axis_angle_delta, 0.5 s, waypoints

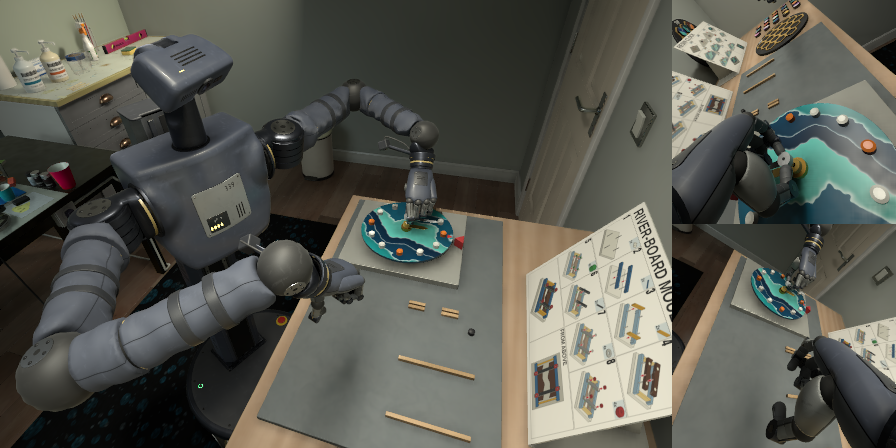R 485 -9 183, 0 0 -100, -10 100 0, 28, tips 16 18 106, 16 77 107, 6 44 74, -10 40 66, -21 39 59. L 384 376 91, -2 -9 -100, -61 79 -6, 5, tips 18 -32 106, 18 -61 108, 7 -44 66, -10 -42 60, -21 -41 54. Base. Camera 816 -305 742, -56 53 -64, 72 69 -5

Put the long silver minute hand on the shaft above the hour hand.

right position: 0.0 0.0 0.0; thumb: 0.0 0.0 0.0; index: 0.0 0.0 0.0; middle: 0.0 0.0 0.0; ring: 0.0 0.0 0.0; little: 0.0 0.0 0.0
left position: 0.0 0.0 -0.6; gripper: 0.3; thumb: -0.1 0.0 0.0; index: 0.0 0.3 -0.1; middle: 0.0 0.0 0.0; ring: 0.0 0.0 0.0; little: 0.0 0.0 0.0
